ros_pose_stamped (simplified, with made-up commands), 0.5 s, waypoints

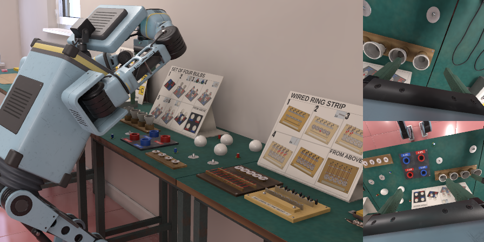R 432 9 309, 0 0 -100, 0 100 0, 110. L 531 332 107, -1 -3 -100, 5 100 -3, 110. Base. Camera -726 -1790 603, 58 78 -24, 80 -60 1
right_pose: {position: {x: 0.4324, y: 0.0086, z: 0.3085}, orientation: {x: 0.000, y: -1.000, z: 0.000, w: 0.000}}
right_gripper: {position: 0.1100}
left_pose: {position: {x: 0.5314, y: 0.3316, z: 0.1074}, orientation: {x: -0.024, y: -1.000, z: 0.017, w: 0.005}}
left_gripper: {position: 0.1100}
base: {forward: 0.0000, left: 0.0000, turn_left: 0.000}

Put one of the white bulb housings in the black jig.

right_pose: {position: {x: 0.4319, y: 0.0080, z: 0.3093}, orientation: {x: 0.000, y: -1.000, z: 0.000, w: 0.000}}
left_pose: {position: {x: 0.5372, y: 0.3220, z: 0.1123}, orientation: {x: -0.036, y: -0.999, z: 0.000, w: -0.003}}
